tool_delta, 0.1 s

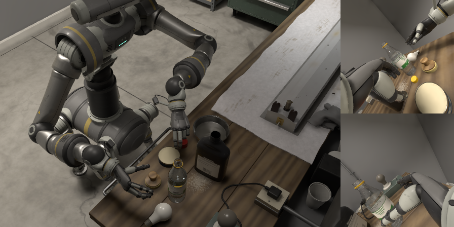R -61 977 613, 96 23 14, 14 0 -99, 81, tips 13 -10 103, 18 89 104, 3 90 105, -11 90 102, -24 88 86. L 34 993 782, 4 94 -34, -11 34 93, 42, tips 12 -12 104, 20 -67 105, 5 -67 105, -8 -34 56, -18 -33 50. Camera 1106, 1 73 68, 100 -1 0

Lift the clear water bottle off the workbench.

R500500503t500502501i500498501m500499500r500499500 L500500500500500500500t500500500i500500500m500500500r500500500l501501500
